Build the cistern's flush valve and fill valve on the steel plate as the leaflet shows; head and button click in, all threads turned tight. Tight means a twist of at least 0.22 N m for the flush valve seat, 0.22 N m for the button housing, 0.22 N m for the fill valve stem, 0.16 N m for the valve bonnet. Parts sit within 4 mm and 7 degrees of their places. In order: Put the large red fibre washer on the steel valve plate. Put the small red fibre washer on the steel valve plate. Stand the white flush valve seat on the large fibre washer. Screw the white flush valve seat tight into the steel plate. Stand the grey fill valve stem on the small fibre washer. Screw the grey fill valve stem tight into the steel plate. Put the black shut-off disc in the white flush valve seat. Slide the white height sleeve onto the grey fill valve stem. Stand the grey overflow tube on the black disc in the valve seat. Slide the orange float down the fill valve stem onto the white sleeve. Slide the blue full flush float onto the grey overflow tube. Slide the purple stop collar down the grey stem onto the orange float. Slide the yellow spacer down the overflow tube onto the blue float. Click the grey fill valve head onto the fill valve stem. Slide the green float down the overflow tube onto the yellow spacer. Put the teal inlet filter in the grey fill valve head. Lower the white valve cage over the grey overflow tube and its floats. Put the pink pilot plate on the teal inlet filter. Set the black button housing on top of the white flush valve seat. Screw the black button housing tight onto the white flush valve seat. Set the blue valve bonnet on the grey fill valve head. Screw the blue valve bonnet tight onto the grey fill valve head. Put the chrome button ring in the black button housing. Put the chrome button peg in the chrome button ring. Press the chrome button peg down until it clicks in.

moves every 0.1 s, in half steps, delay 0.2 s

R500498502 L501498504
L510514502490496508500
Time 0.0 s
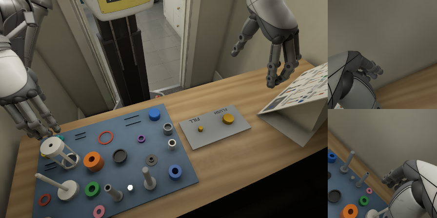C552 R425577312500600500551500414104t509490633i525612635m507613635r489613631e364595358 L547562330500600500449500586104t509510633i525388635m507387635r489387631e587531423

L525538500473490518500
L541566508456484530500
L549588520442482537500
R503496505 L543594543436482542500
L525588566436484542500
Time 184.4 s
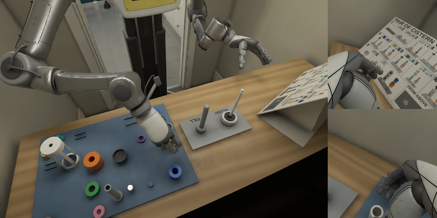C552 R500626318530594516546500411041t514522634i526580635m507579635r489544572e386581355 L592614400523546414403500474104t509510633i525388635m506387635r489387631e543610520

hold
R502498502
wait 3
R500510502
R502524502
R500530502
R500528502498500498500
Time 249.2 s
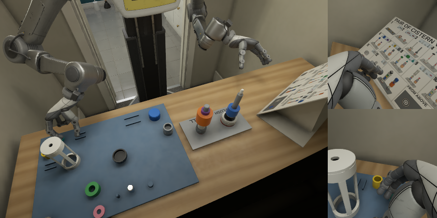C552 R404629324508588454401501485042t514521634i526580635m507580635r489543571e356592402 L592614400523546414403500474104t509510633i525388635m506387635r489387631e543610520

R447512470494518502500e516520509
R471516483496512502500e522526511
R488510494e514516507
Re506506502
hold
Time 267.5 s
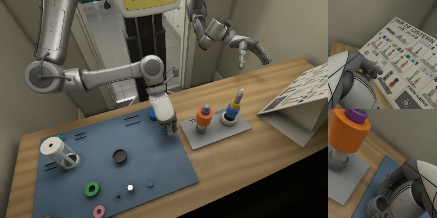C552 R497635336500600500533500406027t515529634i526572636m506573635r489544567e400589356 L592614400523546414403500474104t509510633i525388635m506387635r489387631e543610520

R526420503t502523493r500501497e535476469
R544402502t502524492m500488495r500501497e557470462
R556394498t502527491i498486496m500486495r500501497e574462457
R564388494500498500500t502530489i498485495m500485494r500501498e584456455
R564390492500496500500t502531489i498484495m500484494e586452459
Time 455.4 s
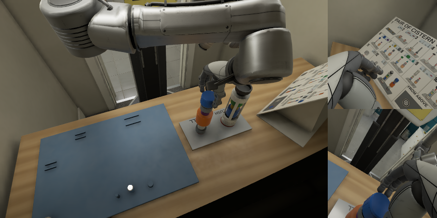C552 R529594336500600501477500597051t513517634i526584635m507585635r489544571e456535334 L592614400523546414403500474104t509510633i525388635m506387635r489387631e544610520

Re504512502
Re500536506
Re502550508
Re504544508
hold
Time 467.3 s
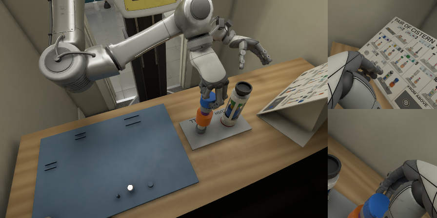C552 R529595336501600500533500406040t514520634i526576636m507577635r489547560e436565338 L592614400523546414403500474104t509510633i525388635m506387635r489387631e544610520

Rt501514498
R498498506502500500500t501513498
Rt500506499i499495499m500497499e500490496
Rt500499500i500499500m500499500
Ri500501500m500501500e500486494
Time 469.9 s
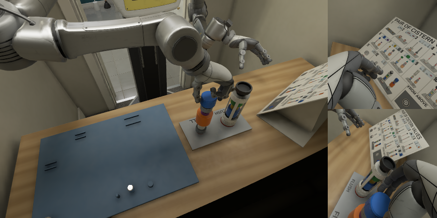C552 R529595337499600499597501524052t513517634i525585636m507585635r489543571e418537329 L592614400523546414403500474104t509510633i525388635m506387635r489387631e544610520

R502496502502404500500
R502496504502398500500
R500496504500394502500
R500496504500394502500e615488516
R500496504500406502500e605476518
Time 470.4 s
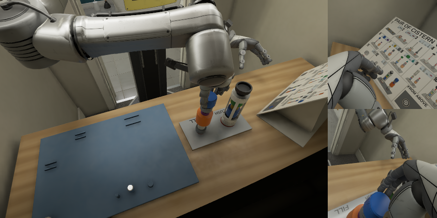C552 R529595336501600500543500590052t513517634i525585636m507585635r489543571e439538330 L592614400523546414403500474104t509510633i525388635m506387635r489387631e544610520

R500496504500422502500
R498496502500448502500
hold
R496498502498494502500
hold
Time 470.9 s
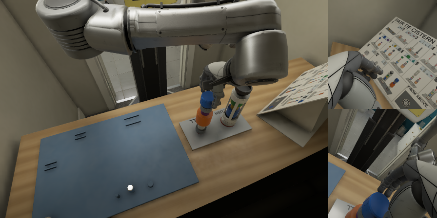C552 R530595337501600501478499598052t513517634i525585636m507585635r489543571e456535334 L592614400523546414403500474104t509510633i525388635m506387635r489387631e544610520

R498498502
Re506508502
Re504528504
Re502550508
Re504552510
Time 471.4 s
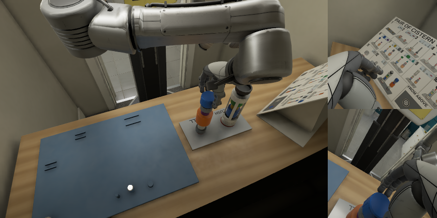C552 R530595337500600500477500597052t513517634i525585636m507585635r489543571e456537334 L592614400523546414403500474104t509510633i525388635m506387635r489387631e544610520

hold
hold
hold
Rt500502500i500498500m500498500
Rt501505500i500494500m500495500
Rt501505500e504490498
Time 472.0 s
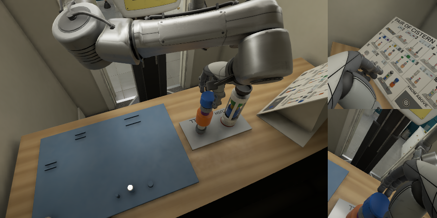C552 R529595337500600500477500597052t513517634i525585636m507585635r489543571e456544335 L592614400523546414403500474104t509510633i525388635m506387635r489387631e544609520

Rt501505500i500494500m500495500
Rt500500499i500494500m500495500
Rt500499500i500499500m500495500
Rt500504499i500497499m500499499
Rt501511499i500496499m499499499r500500499
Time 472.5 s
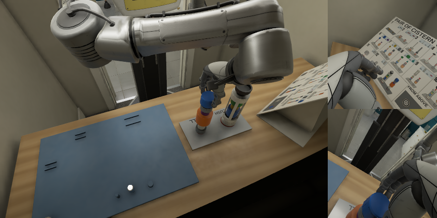C552 R529595337500600500477500597043t513519634i526578636m507577636r489543571e456542335 L592614400523546414403500474104t509510633i525388635m506387635r489387631e544610520

Rt501516497i499493498m499496498r500500497
Rt501516497i499492498m500494498
Rt501515497i499491498r500500497
Rt501515498r500500497e502490498
R496498502500504500500t501515498r500500497
R496498502500526500500t501515498r500500497
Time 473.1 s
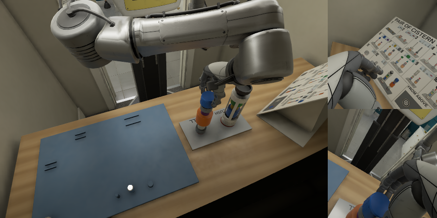C552 R530595336500600500477500597040t514522634i526578635m507578635r489543567e456542335 L592614400523546414403500474104t509510633i525388635m506387635r489387631e544610520

R496498502500554500500t501515497r500501497e454504486
R496498502500582498500t501515497r500501497e423518483
R496498502500602498500t501515497m499495499r500501497
R496498502502612498500t501515497r500501498
R496498502502614498500t501515497
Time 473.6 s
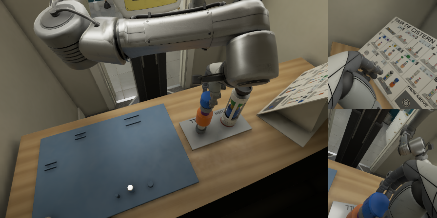C552 R530595336499600499520501598040t514522634i526578635m507577634r489544562e442544332 L592614400523546414403500474104t509510633i525388635m506387635r489387631e544610520

R496498504500612496500t501515497r500502499
R496498504500606496500t501515497
R498498504500598496500t501515497e438522508
R498500504500594498500t501515497
R498500506500596498500t501515497
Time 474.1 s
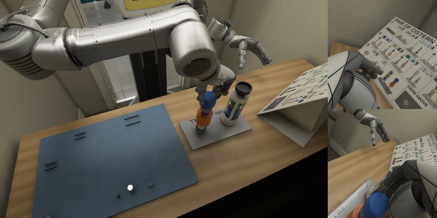C552 R529595336499600500592501539040t514522634i526578635m506577635r489547560e419547331 L592614400523546414403500474104t509510633i525388635m506387635r489387631e544610520

R498500506498602498500t501515497e501566520
R500500506498608498500t500515497
R500498506498612500500t500515497
R500500504498614500500t500515497e577542515
R500500504498612502500t500514497e594528514
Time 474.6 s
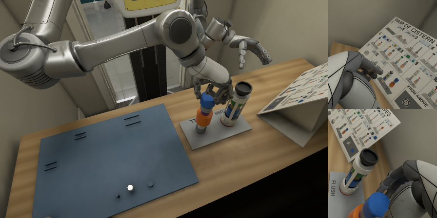C552 R529595336500600500588500453040t514522634i526578635m506578635r489547560e422562336 L592614400523546414403500474104t509510633i525388635m506387635r489387631e544610520

R500498506498598502500t500514497e592518513
R500498506500576502500t500514497e576494505
R500498504500544502500t500514497m501494499
Rt500514497
Rt500514497
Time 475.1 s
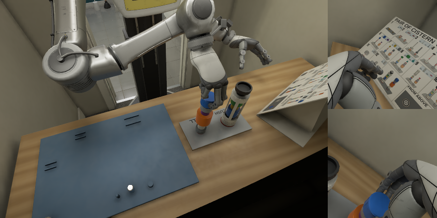C552 R529595336501600500525500403040t514522634i526578635m506578635r489547560e439565338 L592614400523546414403500474104t509510633i525388635m506387635r489387631e544610520

R498498506500500502500t500514497
Rt500514497
Rt500514497
Rt500510498i499493499m500495499e500492496
Rt500504500i500497500m500498500
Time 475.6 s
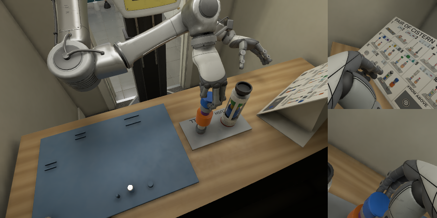C552 R529595336500600499522499402040t514522634i526579635m507578635r489547560e440565338 L592614400523546414403500474104t509510633i525388635m506387635r489387631e544610520

Rt500499500i500501500m500501500e498482492
hold
Rt500499500
Rt500499500i499500500m500501500
Rt499497500i500502500m500502500
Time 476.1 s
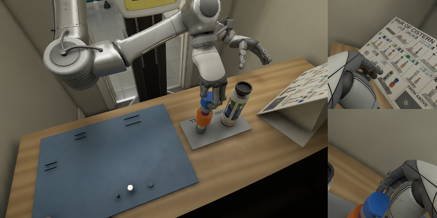C552 R529595337500600499522499402043t514521634i527581636m507580635r489547560e440562337 L592614400523546414403500474104t509510633i525388635m506387635r489387631e544610520

Rt499496500i500504500m500504500r500499503
Ri500504500m500504500r500499505
Ri499502500r500499506
R498498500500496500500i499500500m500501500r500499506
R498498500500472500500r500499505e473470485
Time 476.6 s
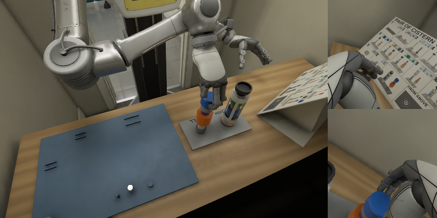C552 R529595337500600500522500402052t513517634i526585636m507585635r489546565e440562337 L592614400523546414403500474104t509510633i525388635m506387635r489387631e544610520

R498498500500444500500r500498504
R496498500500416500500m499499500
R496498502502396498500e408474489
R496498502502386498500
R496496502502386496500
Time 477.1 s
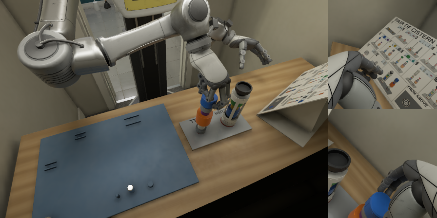C552 R530595337498600499562501421052t513517634i525585636m507585635r489543571e431556334 L592614400523546414403500474104t509510633i525388635m506387635r489387631e544610520

R498494500502390496500
R498496498502396496500
R500496498502406496500
R500496500502412498500
R500496500502412500500e546474494
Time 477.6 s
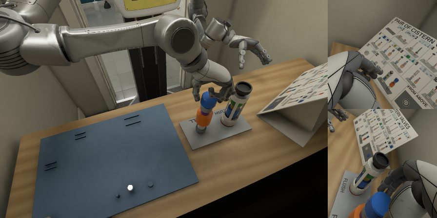C552 R529595337499600499600501506051t513517634i525585636m506584635r489543571e417542330 L592614400523546414403500474104t509510633i525388635m506387635r489387631e544610520

R500496500502408500500
R500496502502398500500
R500496504502392500500
R500496506502402500500
R500496506502422502500
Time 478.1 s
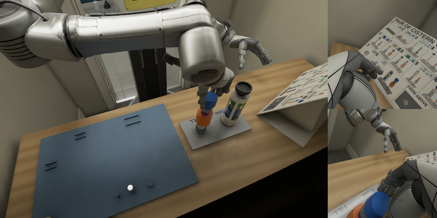C552 R529595336501600499555500583051t513517634i525585636m506584635r489543571e433537329 L592614400523546414403500474104t509510633i525388635m506387635r489387631e544610520

R500496504500456502500
R498496502500482502500
hold
hold
hold
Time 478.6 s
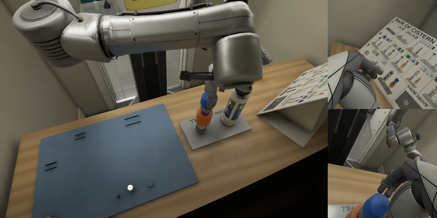C552 R529595337501600500521500598051t513517634i525585636m506584635r489543571e444538331 L592614400523546414403500474104t509510633i525388635m506387635r489387631e544610520

hold
Rt501504500i500496500m500497500
Rt501505500i500495500m500495500
Rt501505500i500495500
Rt500499500i500494500m500495500
